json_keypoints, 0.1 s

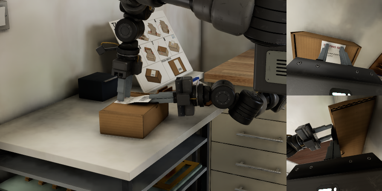R 502 4 993, 92 38 -9, -9 -2 -100, 0. L 598 23 994, 13 2 -99, 18 -98 0, 35. Camera -226 1183 1403, 52 -81 -28, -84 -54 -3
{"right": {"points": [391.7, -41.5, 1003.3, 503.0, 4.5, 1003.1, 501.3, 4.2, 982.9]}, "left": {"points": [581.7, 20.3, 1113.2, 602.6, -4.3, 994.3, 592.7, 50.1, 994.2]}}

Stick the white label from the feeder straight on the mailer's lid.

{"right": {"points": [391.9, -41.6, 1008.4, 503.9, 4.5, 1015.2, 500.9, 4.0, 981.1]}, "left": {"points": [579.9, 21.1, 1111.8, 602.2, -3.0, 993.1, 592.3, 51.3, 993.1]}}
